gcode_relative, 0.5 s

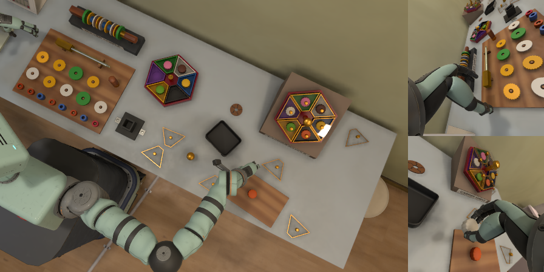R 439 -639 109, 0 -1 -100, 78 -62 1, 29, tips 13 19 105, 20 61 105, 5 60 105. L 510 336 148, 0 0 -100, -55 84 0, 68, tips 13 1 104, 20 -79 105, 6 -80 105. Base. Camera 304 -505 1279, 15 5 -99, 46 -89 2

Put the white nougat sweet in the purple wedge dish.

T1 G91 G1 X48.9 Y125.3 Z2.1 A0.2 B0.0 C5.2 S14.2
T2 G91 G1 X0.3 Y-0.1 Z-0.2 A0.0 B0.0 C0.0 S67.9
